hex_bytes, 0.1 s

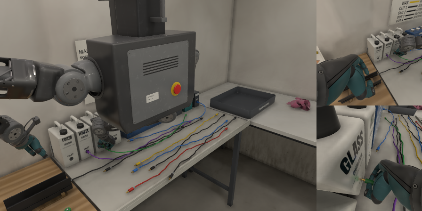R -348 755 1156, -49 86 11, 74 35 58, 1, tips 19 37 106, 18 60 107, 7 45 62, -10 44 55. L -469 533 779, 43 89 14, 60 -17 -78, 10, tips 17 -29 106, 18 -65 108, 7 -44 74, -10 -40 66. Base. Camera 789, -1 39 92, 100 3 0

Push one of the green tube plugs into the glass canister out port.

800800800800800800FFF80081B7F18007E67F3800800800800800800800800800800800800E58800800800800800800800800800800800800800800800
